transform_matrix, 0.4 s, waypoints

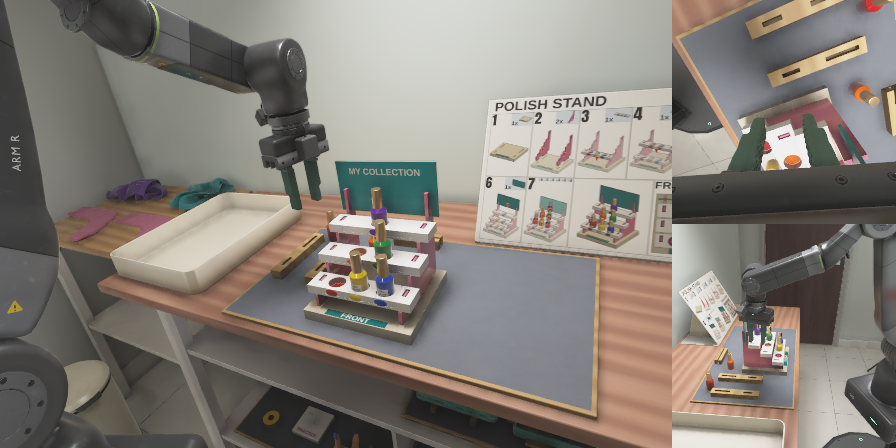R 501 -235 187, 0 -1 -100, 77 -64 0, 36. Base. Camera -164 -405 436, 90 17 -41, 11 -98 -16
matrix: 0.642 0.767 -0.003 0.501 0.767 -0.642 -0.008 -0.235 -0.008 0.003 -1.000 0.187; gripper: 0.036
base: 0.000 0.000 0.000

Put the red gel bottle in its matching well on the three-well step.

matrix: 0.927 0.374 0.003 0.623 0.374 -0.927 0.001 -0.224 0.003 0.000 -1.000 0.167
